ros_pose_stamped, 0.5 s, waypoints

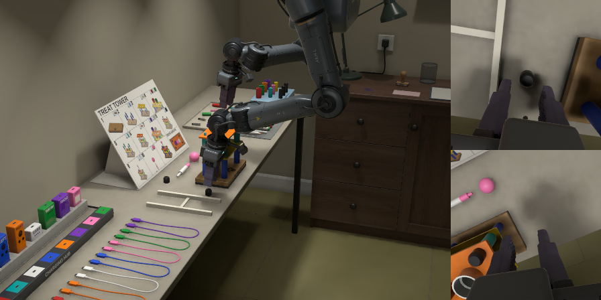R 358 -91 219, 16 -4 -99, -25 -97 0, 30. L 304 226 58, 17 0 -99, 0 -100 0, 36. Base. Camera -353 2002 926, 30 -88 -37, -95 -32 0
right_pose: {position: {x: 0.3575, y: -0.0910, z: 0.2193}, orientation: {x: 0.989, y: -0.127, z: 0.080, w: 0.011}}
right_gripper: {position: 0.0297}
left_pose: {position: {x: 0.3043, y: 0.2255, z: 0.0577}, orientation: {x: 0.996, y: 0.002, z: 0.086, w: 0.001}}
left_gripper: {position: 0.0362}
base: {forward: 0.0000, left: 0.0000, turn_left: 0.000}

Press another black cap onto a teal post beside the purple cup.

right_pose: {position: {x: 0.3574, y: -0.0917, z: 0.2199}, orientation: {x: 0.988, y: -0.131, z: 0.086, w: 0.010}}
left_pose: {position: {x: 0.3110, y: 0.2231, z: 0.0194}, orientation: {x: 0.997, y: 0.002, z: 0.080, w: -0.002}}
base: {forward: -0.0001, left: -0.0006, turn_left: 0.000}
